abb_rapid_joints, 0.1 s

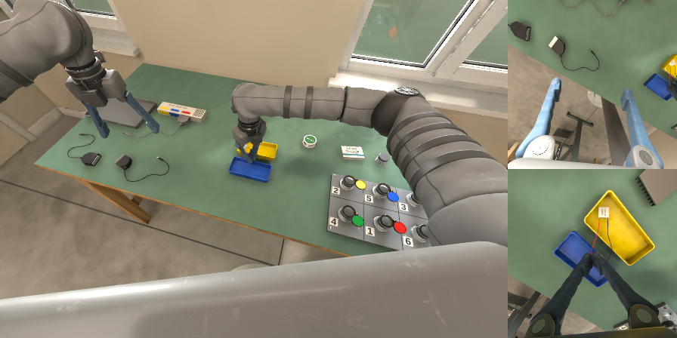R joints 76 21 -92 91 107 -100 69, 515 -41 52, 0 0 -100, 54 -84 0, 0. L joints 82 53 -74 102 132 -126 93, 524 296 225, 0 0 -100, 2 -100 0, 124. Camera 90 -8 633, 54 -6 -84, -11 -99 0
T_ROB_R: MoveAbsJ [75.6,21.1,-91.9,91.4,107.4,-100.2,69.3], vmax, fine, tool0;
T_ROB_R: g_MoveTo 0.0;
T_ROB_L: MoveAbsJ [82.3,53.5,-73.6,102.2,132.0,-125.9,93.4], vmax, fine, tool0;
T_ROB_L: g_MoveTo 124.0;

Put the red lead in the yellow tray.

T_ROB_R: MoveAbsJ [75.5,21.6,-91.6,91.4,107.3,-100.3,67.6], vmax, fine, tool0;
